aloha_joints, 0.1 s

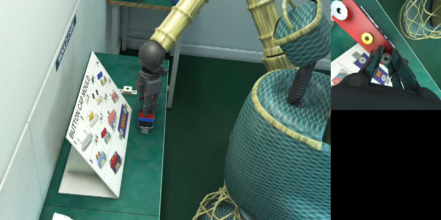R joints 145 16 53 122 -45 -55 19, 517 56 102, -1 1 -100, -82 57 1, 23. Torso joints 434. Camera 86 1070 1099, 25 -70 -67, -90 -42 10
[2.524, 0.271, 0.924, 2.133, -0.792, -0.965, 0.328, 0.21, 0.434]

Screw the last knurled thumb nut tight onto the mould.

[2.626, 0.187, 0.823, 2.131, -0.656, -0.884, 0.740, 0.16, 0.434]
